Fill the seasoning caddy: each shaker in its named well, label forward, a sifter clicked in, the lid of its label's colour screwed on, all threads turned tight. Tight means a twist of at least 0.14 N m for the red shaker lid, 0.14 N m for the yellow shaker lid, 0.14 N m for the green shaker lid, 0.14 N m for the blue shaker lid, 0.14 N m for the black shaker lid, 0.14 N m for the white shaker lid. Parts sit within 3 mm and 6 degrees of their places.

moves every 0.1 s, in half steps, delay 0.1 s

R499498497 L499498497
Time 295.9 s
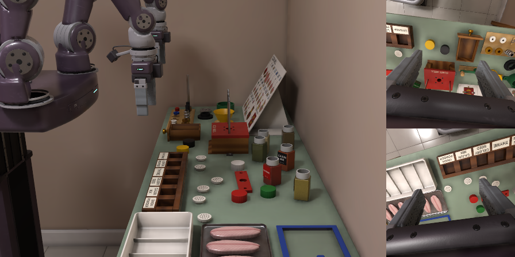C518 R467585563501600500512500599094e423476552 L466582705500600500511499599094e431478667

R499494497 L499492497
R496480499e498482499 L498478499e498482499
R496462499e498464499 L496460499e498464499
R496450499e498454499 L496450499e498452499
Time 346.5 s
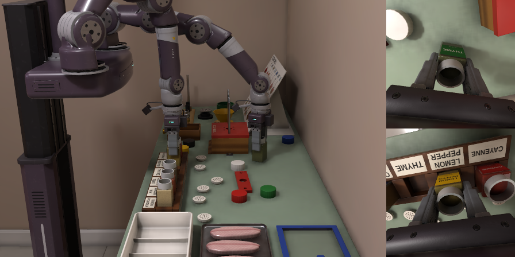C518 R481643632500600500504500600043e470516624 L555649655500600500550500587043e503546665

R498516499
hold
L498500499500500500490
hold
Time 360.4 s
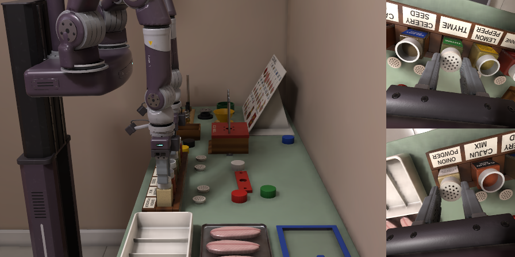C518 R477635558500600500508500600037e468509563 L480635613500600500500500600039e471509623

Re502502501
hold
R499494502 L499494502
R499474502e484478509 L499474502
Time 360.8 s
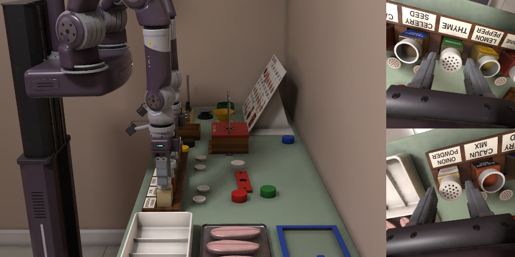C518 R477635558500600500508500600050e468509563 L480635613500600500500500600050e471510623

R502452505 L502456505
R510454513 L507458514
R522472521499500502506 L518474524500500500506
R536492529499498502500 L531492536500502500500
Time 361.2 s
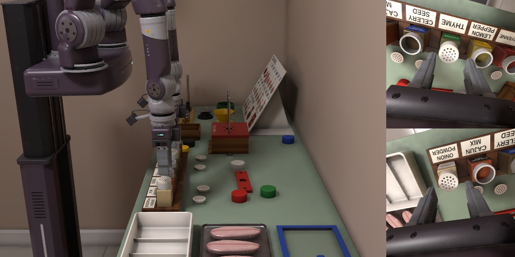C518 R478627559501600500508500600050e465503566 L481628614500600500500500600050e471503625

R548510536500496500500 L540508546
R555526541 L546526553500504500500
R556540544500498500500 L547540555
R554552543500496500500 L546552557500504500500
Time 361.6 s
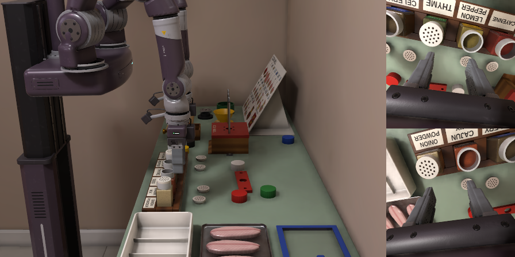C518 R489631567500600499506501600056e470505571 L490631624500600500502500600056e478504632

R548558541 L544558556
R541562533 L540564550500502500500
R529562524 L533562541500502500500
R516556515501498498500 L521556530
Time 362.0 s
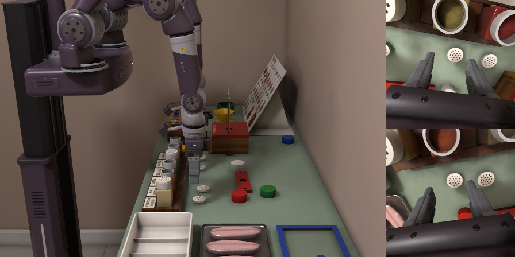C518 R499643574499600499505501600056e479517577 L499644635500600500504500600056e489516639

R505546509 L512546518
R499526502 L505526509
R498508499
hold
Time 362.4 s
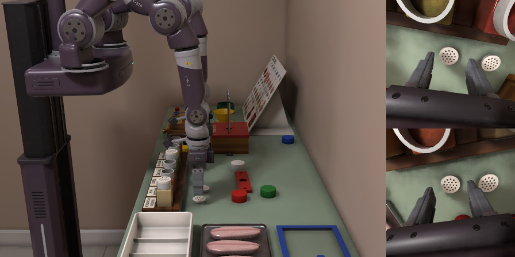C518 R500651575499600500504500600056e482527579 L502652638500600500505500600056e492525643

hold
R499508502 L499510497
R502520501 L501522496
R502530501 L501530498
